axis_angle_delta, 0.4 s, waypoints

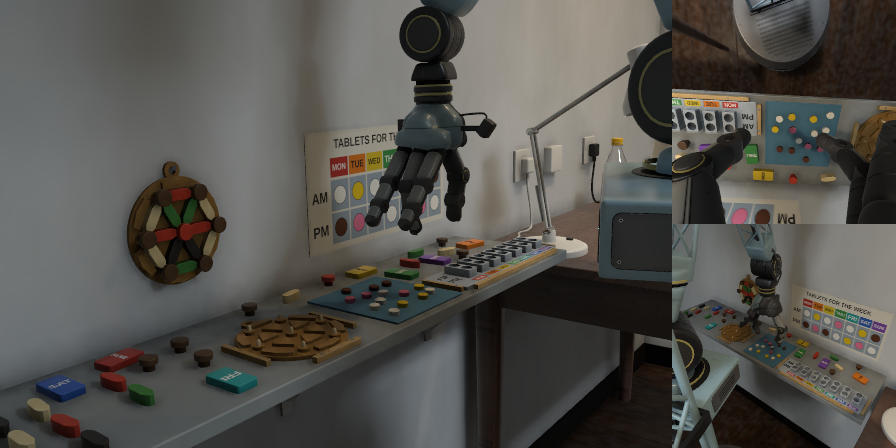R 424 -109 141, 0 0 -100, 33 94 0, 88, tips 0 -57 176, 30 123 158, 0 54 178, -30 123 158. Camera 169 947 340, 37 -91 -19, -93 -37 -4

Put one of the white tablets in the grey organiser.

position: 0.1 0.0 -0.3; rotation: 0.13 0.22 -0.97 2.3; gripper: 8.0; thumb: 0.0 0.5 0.0; index: 0.0 0.2 -0.2; middle: 0.0 -0.5 0.0; ring: 0.0 0.2 -0.2
